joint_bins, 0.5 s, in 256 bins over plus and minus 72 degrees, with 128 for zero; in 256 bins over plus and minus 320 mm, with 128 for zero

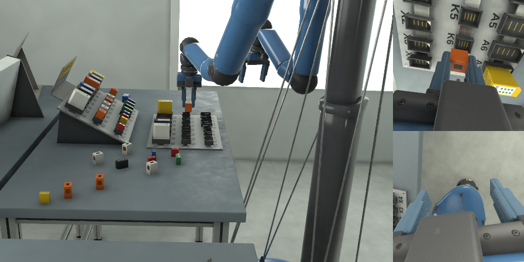R joints 31 -5 130 0 -113 4, 364 -384 143, 17 -10 -98, -57 -82 -2, 94. L joints -37 29 72 0 -101 161, 498 -101 72, 0 1 -100, 83 56 0, 26. Torso joints 766. Base. Camera -440 1363 588, 49 -80 -34, -85 -53 4

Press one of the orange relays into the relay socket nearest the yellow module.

128 128 128 128 128 128 255 127 140 103 128 141 129 0 128 128 128 128
